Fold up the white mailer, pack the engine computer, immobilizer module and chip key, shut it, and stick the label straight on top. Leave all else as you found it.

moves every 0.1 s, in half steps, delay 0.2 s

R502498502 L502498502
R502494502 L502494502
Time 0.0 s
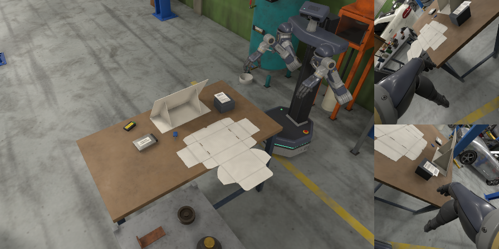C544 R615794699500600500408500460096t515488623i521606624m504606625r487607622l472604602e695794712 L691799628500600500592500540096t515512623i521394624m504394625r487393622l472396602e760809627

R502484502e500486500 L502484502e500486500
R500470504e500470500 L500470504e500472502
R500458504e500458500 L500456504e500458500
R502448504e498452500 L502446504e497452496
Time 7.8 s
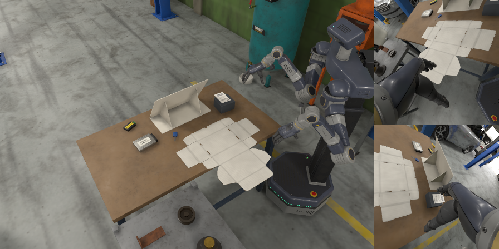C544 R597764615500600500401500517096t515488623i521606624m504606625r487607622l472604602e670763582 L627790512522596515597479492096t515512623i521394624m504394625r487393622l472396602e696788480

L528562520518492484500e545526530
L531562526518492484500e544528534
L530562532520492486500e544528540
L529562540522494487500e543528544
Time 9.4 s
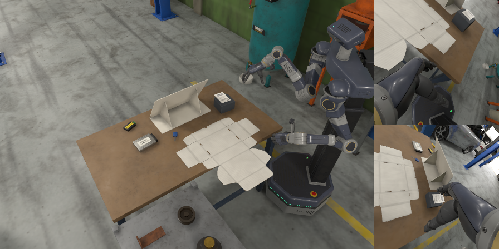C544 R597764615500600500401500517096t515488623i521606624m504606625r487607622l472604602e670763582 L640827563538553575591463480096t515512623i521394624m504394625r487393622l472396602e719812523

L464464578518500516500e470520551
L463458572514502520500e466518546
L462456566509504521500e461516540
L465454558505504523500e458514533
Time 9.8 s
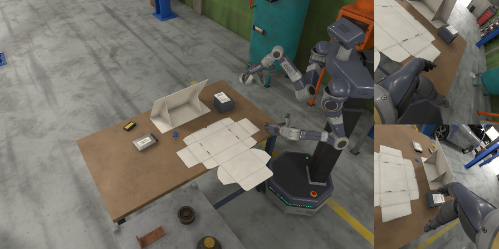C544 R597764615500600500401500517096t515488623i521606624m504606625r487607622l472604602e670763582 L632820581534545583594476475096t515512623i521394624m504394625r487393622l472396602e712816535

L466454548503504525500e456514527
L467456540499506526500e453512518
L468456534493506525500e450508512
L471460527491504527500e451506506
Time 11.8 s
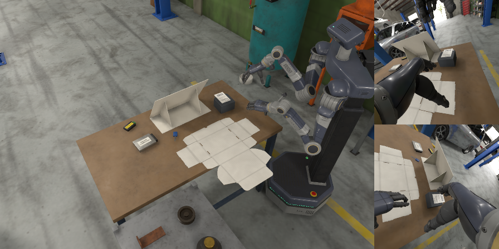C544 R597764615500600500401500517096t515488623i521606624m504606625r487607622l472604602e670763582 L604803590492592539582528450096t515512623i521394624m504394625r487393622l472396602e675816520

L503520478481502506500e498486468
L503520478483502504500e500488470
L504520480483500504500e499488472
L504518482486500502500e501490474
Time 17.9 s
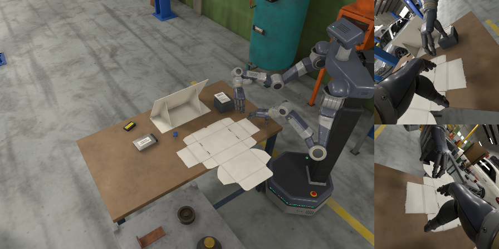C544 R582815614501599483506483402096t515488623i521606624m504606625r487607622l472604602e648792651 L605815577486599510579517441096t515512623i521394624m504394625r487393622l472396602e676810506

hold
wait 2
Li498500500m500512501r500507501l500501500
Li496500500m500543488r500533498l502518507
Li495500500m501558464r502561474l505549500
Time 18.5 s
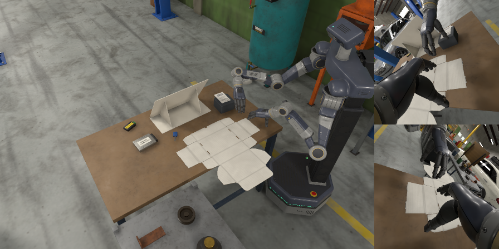C544 R582814614501599483507483402096t515488623i521606624m504606625r487607622l472604602e648792651 L605815577486599510579517441096t515512623i521394624m504394625r487393622l472396602e676810506

Lm502542455r502553453l507561474
Li498500500m502518467r504528453l505542452
Lm501504487r502506474l503514463
Lm500501493r500501492l500500482
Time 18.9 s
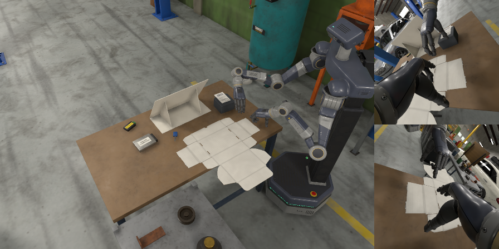C544 R582814614501599483507483402096t515488623i521606624m504606625r487607622l472604602e648792651 L605815577486599510579517441072t515512623i516396624m505454585r490458585l478457589e676810506

Lr500499495l500499494
Rm500499500 Lm500500497
Ri498500500m500488501r500494501l500499501 Lr500500498
Ri496500500m500457488r500467498l502482507 Lr500500499
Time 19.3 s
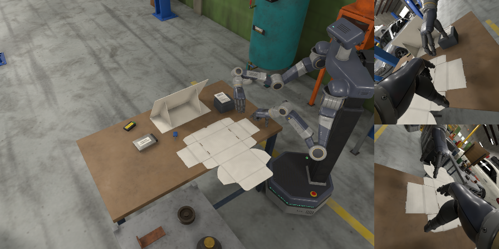C544 R582814614501599483507483402096t515488623i521606624m504606625r487607622l472604602e648792651 L605815577486599510579517441072t515512623i515394624m506456575r490460568l478462560e676810506

Ri495500500m501443464r502439474l505451500
Rm502459455r502447453l507438474
Ri498500500m502482467r504472453l505459452
Rm501496487r502494475l503486463
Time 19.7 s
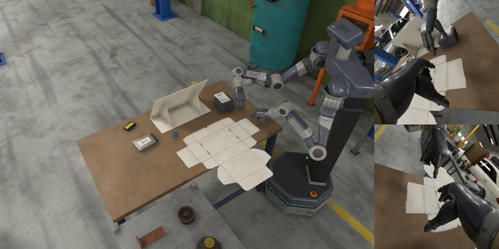C544 R582814614501599483507483402076t515488623i517605624m505552600r487554607l474565607e648792651 L605815577486599510579517441072t515512623i515394624m506456575r490460566l478461559e676810506

Rm500498493r500499493l500502483
Rr500500495l501501494
R504512500t500507501i500493501m500500497 L502512500t500493502i500507502
R504540497t500512502i500489502 L502540500t500488502i500511502
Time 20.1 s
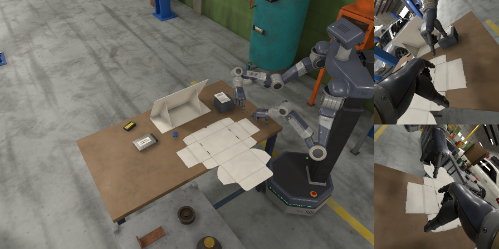C544 R582814614501599483507483402072t515488623i515606624m506544576r490540571l478539562e648792651 L605815577486599510579517441072t515512623i515394624m506456575r490460566l478461559e676810506

R505562493t500513501i500488501 L500562500t500489501i500512501
R505568491t500511497i500487493r500501499 L500568500t500490499i500511495
R505568493500502500500t500510491i500489489 L500566500t500492494i500510490
R504564497t500512484i500489484 L500564502t500490488i501512483
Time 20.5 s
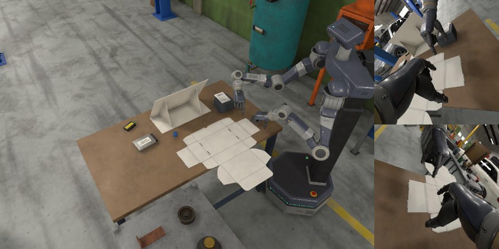C544 R582824612501599483507483402052t515501625i515592625m506544574r490540567l479539559e650795650 L605824577486599510579517441053t515500625i515408626m506456575r490460566l478461559e685813509

R504558498t501509486i501490489 L502558502t501489484i501511487
R504550498t501511491i501490494 L502550502t501490487i501510493
R504542498t501511496i501491498 L502542500t501487493i501510498e502492486
R502534500t501507498 L502534500i500505500e493488477
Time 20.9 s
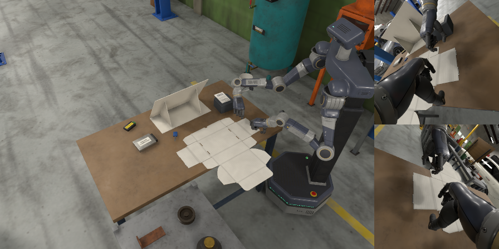C544 R583838612502599483506483402030t516515609i516576609m506544574r490540566l479539559e652797649 L605838577486599510579517441031t516486611i516424608m506456575r490460566l478461559e689812507

R502528500t501507499i501495500 L502528500t501491499i501505500e489488478
R502522498t499497500i500498500 L502522502t499502499i500502499e493494489
R504516500t500504498i502492496m500500498r500500498l500501498 L502516502t500497498i502509496m500500497r500500498l501499498
Rt500501501i500498500m501500500r499500500l499500500 Lt500500501i500502500m500500499r499500500l501500500
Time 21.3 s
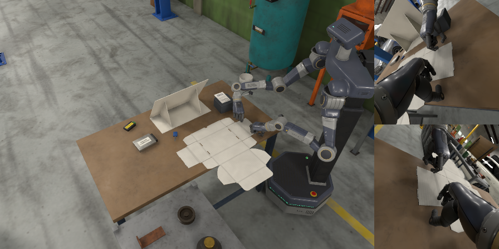C544 R583846611501599483506483402015t517526606i517568608m506544574r490540566l479539559e652797649 L604845577486599510579517441015t517474606i517432608m506457574r490460566l478461559e688810503

Rt500502501m500500501r500500501l500500501 Lt501499501m500500501r500500501
Rt501502500i500499501m500500501r500500501l500500501 Lt501499500i500501501r500500501l500500501
Rt501510497i501490496m500500497r500500497l501500498 Lt502491497i502509496m500500498r500500498l500499499
R505506493t501501501i500501500m499500500r500500499l501500500 L497504506t502486496i502513494m500500497r500500497l501500497
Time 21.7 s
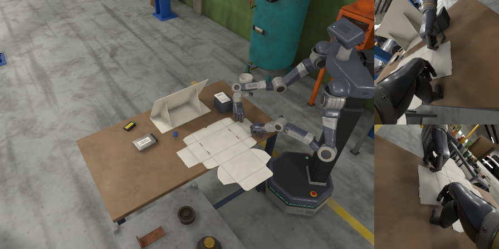C544 R583846611501599483506483402012t517527605i518565607m506544574r490540566l479539559e652797649 L605846578486599510579517441012t516473605i518435607m506457574r490460566l479461559e688810503

R512504481t500499502m500500501r500500501l500500501 L490504517t501500502i499496502m500500501r500500501l500500501
R519504474t500497503 L487504525r500500502
R519504476t501498502 L487504525t500509504l500500502
R517502480 L491500521
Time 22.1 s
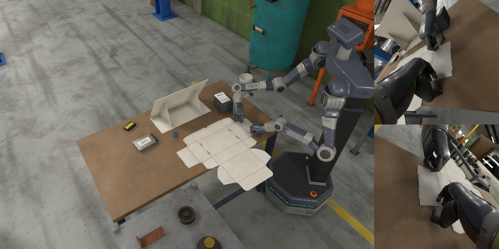C544 R584846609501599483506483402010t517529605i518564607m506543574r490540566l479539559e654799648 L603846580486599510579517441004t517467605i518440606m506457573r490460565l479461558e686812506

R514498484 L494496515t503502502
R512496487t505502499 L497494512t504499501
Rt506504498 Lt505497499
Rt507505497 Lt504495498
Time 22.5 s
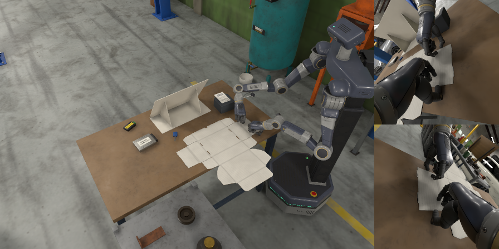C544 R585845608500599484506484402015t514524609i518565607m506544574r490540566l478539560e655800648 L602845582487599509579516440016t515477609i518435608m506457574r490460566l479461560e685813509

Rt507507496 Lt504494497
Rt507508495 Lt505492496
Rt507509495 Lt505491496
Rt507510494 Lt505490495
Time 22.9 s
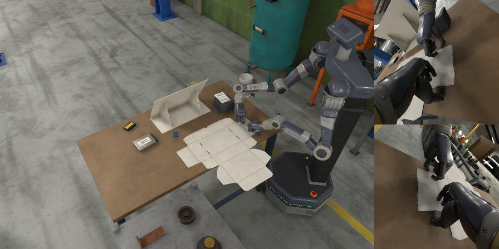C544 R585845607500599483506483402017t515523609i518565607m506544574r490540566l478539560e655800648 L601845582487599510579516440017t516478609i518435608m506457574r490460566l479461560e685813509

Rt507511494 Lt505489495
R511498489t506512493 L503496510
R526498487498504498500t506512494 L513494506502504502500
R546498483498510498500t506511495 L524494501502510502500
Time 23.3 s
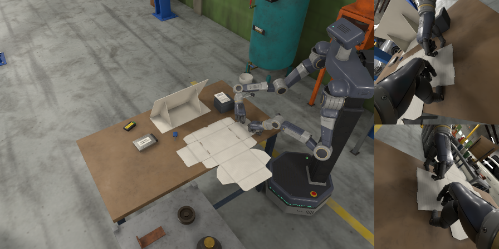C544 R585845608500599483506483402016t516523608i518565607m506544574r490540566l478539560e655800648 L602845581487599509579516440017t516477608i518435608m506457574r490460566l479461560e685812508

R569500476498518500500 L539494493504518500500t505489496
R586500470498522500500 L550494484504522500500
R591500463498526498500t506510496 L551494476504524500500t505489497
R588500456498526498500t506510497 L548496472502528500500
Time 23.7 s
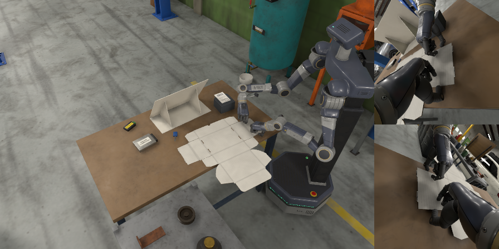C544 R594845606498599483497483402015t517525607i518565607m506544574r490540566l478539560e670811647 L608845578488599510572516433017t516477608i518435608m506457574r490460566l479461560e687805496

R583500448500526498500 L543496465502528500500e491422428
R579500443500528498500t507510497 L537496460504528500500t504488496e482410431
R574500437498528498500 L530496455504530500500e470396436
R571500430498528498500 L522496450502530500500e468398450
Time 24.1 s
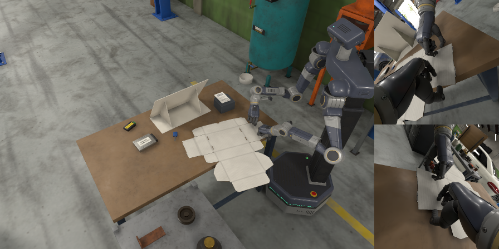C544 R610845598495599484477483404015t516525608i518565607m506544574r490540566l478539560e690819645 L618845568490599513557516419018t519479609i518435608m506457574r490460566l479461560e686787479

R564498425498528498500 L511496445502528500500t501487495e491432471
R556498420498528498500t508510496 L505496442502526500500t500487495e519478490
R549498415498528500500 L499494441504526500500t499486495e530504500
R541496410498528500500t509510496 L495494441504528500500t498486495e520510502
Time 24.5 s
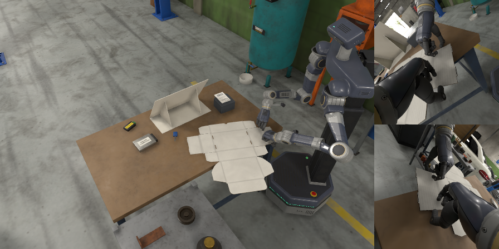C544 R622845585492599485457484411015t516525608i518565607m506544574r490540566l478539560e703820646 L623846554494599514538515409019t521480610i518435608m506457574r490460566l479461560e685771471

R533496409496528500500 L491494442504528500500t498486495e502506502
R528496407496526500500 L485494444502526500500t498486495
R522496406498524502500 L480494445502526498500t498486495
R516494405498524502500 L478494447504526498500t498485495
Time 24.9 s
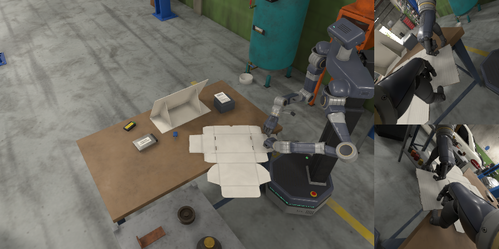C544 R628845569490599487440484421015t517525608i518565607m506544574r490540566l478539560e702820645 L621845538496599516519516403019t519480610i518435608m506457574r490460566l479461560e688772472

R510494404496526502500 L476494449504526500500e460498501
R506494404496524502500 L474494450502524500500e451494502
R504492404496524502500t509510496 L472494452502524500500e445494505
R500490403496524502500 L471494454504526500500t499484494e439496509
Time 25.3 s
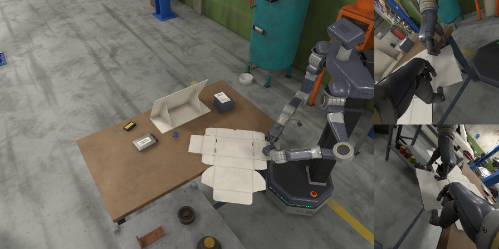C544 R629846550488599490427484433015t517525608i518565607m506544574r490540566l478539560e692819638 L616845522500599516501516401020t518481611i518435608m506457574r490460566l479461560e681771472

R496490403496522502500 L469494456504526500500e438494511
R491494408498522502500t504506498 L467496454502524500500t499489496e434494514
R488496416500524500500t495497501 L467496440498522500500t501502500
R490496418500524500500t493495502 L469498442498524500500t501505501
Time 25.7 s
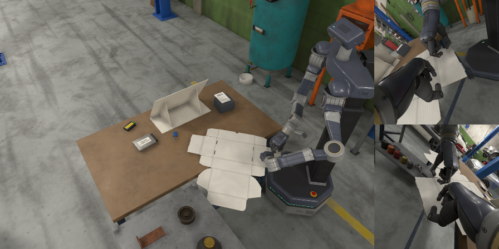C544 R628845531486599491418483446006t525533604i518565607m506544574r490540566l478539560e681812622 L609845510503598517483517403006t517467605i518435608m506457574r490460566l479461560e668770474

R494496419500524502500 L472498446500524500500
R497496423498524502500 L478498453500524500500
R512494437498524502500t499499500 L492496469498526500500
R529496457500522500500 L509498491498526500500
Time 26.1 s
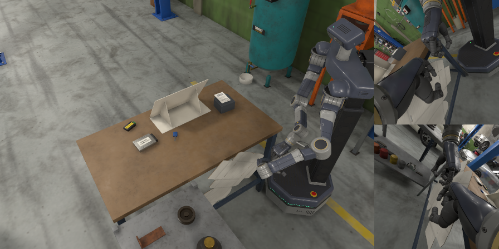C544 R626845513484599494409483461010t518529606i518565607m506544574r490540566l478539560e678799601 L602845497506598517467518407010t518471606i518435608m506457574r490460566l479461560e653769480

R551496492500518500500 L536498520498520500500e513492490
R568498524498512502500 L559498547498514500500e550488468
R573500545500506502500 L567496561500508500500e563494465
R570500553500504500500 L565496564500506500500e559504475
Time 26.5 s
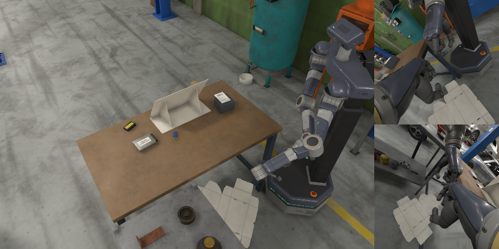C544 R633844506484599496405483476011t518529606i518565607m506544574r490540566l478539560e682795595 L606845497509598515452517414011t518471606i518435608m506457574r490460566l479461560e655767478

R564500554 L563498562e555504480
R564500556 L563500562e548504484
R563500558 L563498562502500500500e548504486
R563500560 L563498564e546506489
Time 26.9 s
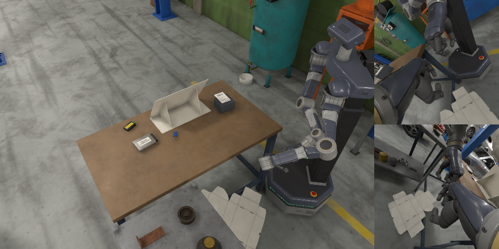C544 R648845517483598495404482478011t518529606i518565607m506544574r490540566l478539560e687806606 L621845511509599514448517416011t518471606i518435608m506457574r490460566l479461560e668768473

R563500562 L561498564e541506493
R561500560 L559498562e537508496
R550500548502498500500 L548498550e529504497
R538500537 L532498534
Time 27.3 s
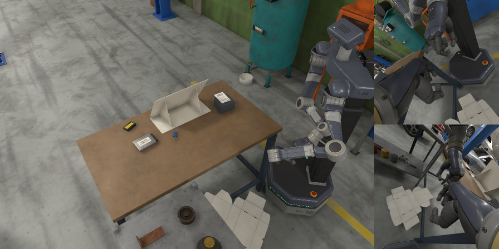C544 R661844529483598495404482478011t518529606i518565607m506544574r490540566l478539560e692813617 L634845524509599514448517416011t518471606i518435608m506457574r490460566l479461560e677769471

R537500525 L503500512
R538494515 L476492497
R531456510 L473454493
R521414509 L481414494e494456487
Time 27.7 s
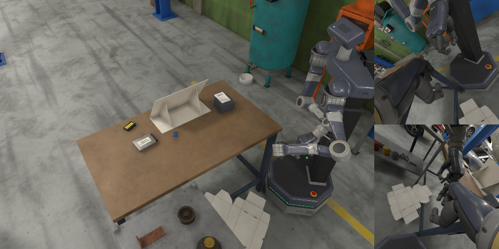C544 R670844536483598496404482477011t518529606i518565607m506544574r490540566l478539560e695815622 L638845530509599515448517416011t518471606i518435608m506457574r490460566l479461560e677769471

R513394506 L490394497e502444484
R510400503 L496400500e503450488
R506438503 L498438502
R504478502 L500478502
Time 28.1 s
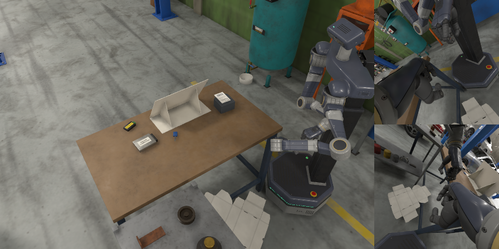C544 R674827537483598495404482477011t518529606i518565607m506544574r490540566l478539560e694813615 L633827528509599515448517416011t518471606i518435608m506457574r490460566l479461560e677759469

hold
hold
hold
hold
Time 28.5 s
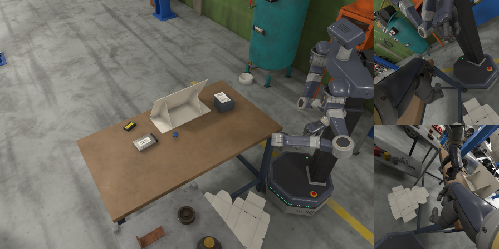C544 R675821538483598496404482477011t518529606i518565607m506544574r490540566l478539560e693812614 L633822528509598515448517416011t518471606i518435608m506457574r490460566l479461560e677758469

B498500500
B490502499
R502500500 B479504497
R508500499500500500500 B468507496
B459509495
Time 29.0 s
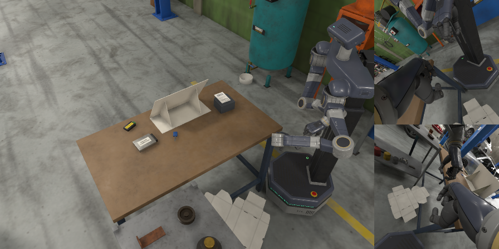C544 R676822537483599496404483478011t518529606i518565607m506544574r490540566l478539560e698812612 L635822528510598515448518416011t518471606i518435608m506457574r490460566l479461560e681758467

R506498499 B451510494
B444511493
B439513492
B436514491
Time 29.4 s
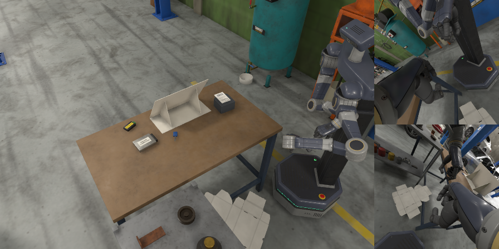C544 R694822530483599496404483479011t518529606i518565607m506544574r490540566l478539560e718812605 L653822522509598515447517417011t518471606i518435608m506457574r490460566l479461560e699758460

B435514491
B436513492
B439513492
B443512493
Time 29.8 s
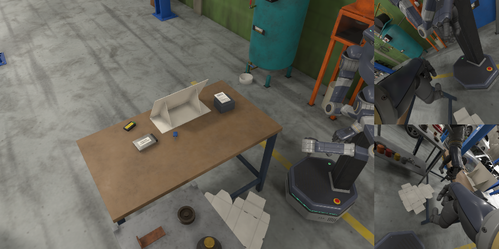C544 R719822520483598497403483482011t518529606i518565607m506544574r490540566l478539560e745812594 L677822513510598515444517419011t518471606i518435608m506457574r490460566l479461560e722758450

B449511494
B457509494
B466507495
B475505497
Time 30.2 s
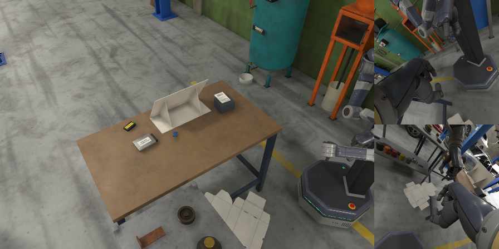C544 R741821511483598497403483484011t518529606i518565607m506544574r490540566l478539560e766812585 L699821504510598514443517420011t518471606i518435608m506457574r490460566l479461560e740758441

B486502499
hold
hold
hold
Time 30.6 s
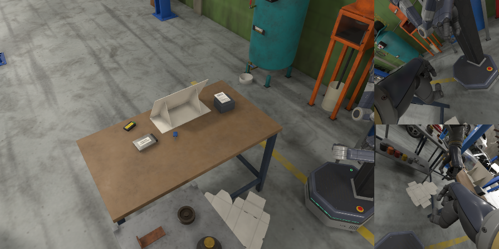C544 R749821507483598497403482484011t518529606i518565607m506544574r490540566l478539560e773812582 L707821501510598514442517420011t518471606i518435608m506457574r490460566l479461560e746758439

hold
hold
hold
hold
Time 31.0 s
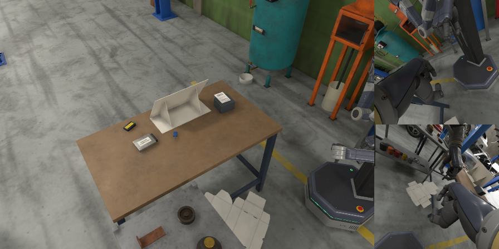C544 R748822508483599497403483484011t518529606i518565607m506544574r490540566l478539560e773812582 L706822502510598514442517420011t518471606i518435608m506457574r490460566l479461560e746758439

hold
hold
Lt500502504i499496505m500500503
Lt500512513i498485514m499496520r500503509l500500502
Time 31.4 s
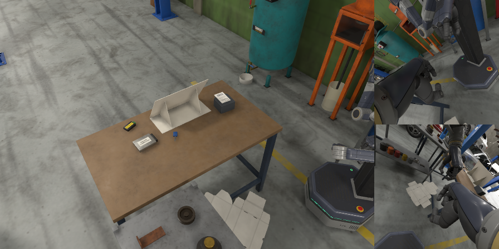C544 R748822508483599497403483484011t518529606i518565607m506544574r490540566l478539560e773812582 L706822502510598514442517420011t518471606i518435608m506457574r490460566l479461560e746758439

Lt502527517i500472516m498475542r499494534l501501522
Lt499531512i504467509m497451544r496464553l498480545
Lt499526504i503480502m499444527r498436542l491446541
Lt497514499i504492499m500467507r499447518l492441519
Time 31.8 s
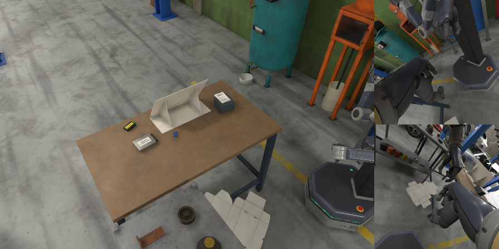C544 R749822508483599497403483484011t518529606i518565607m506544574r490540566l478539560e773812582 L706822502510598514442517420049t519491623i516410625m504443610r489460592l480464575e746758439

Lt498507498i502497499m501483499r500473501l495458497
Lm500493499r500488498l500482494
Ll501493496
Lr500495499
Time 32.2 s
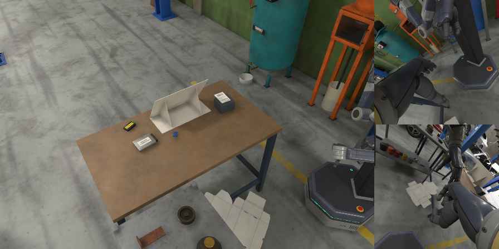C544 R748822508483599497403483484011t518529606i518565607m506544574r490540566l478539560e773812582 L706822502510598514442517420096t516511623i521395624m504396625r488400623l471400605e746758439

hold
hold
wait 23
R497498506
R472492535
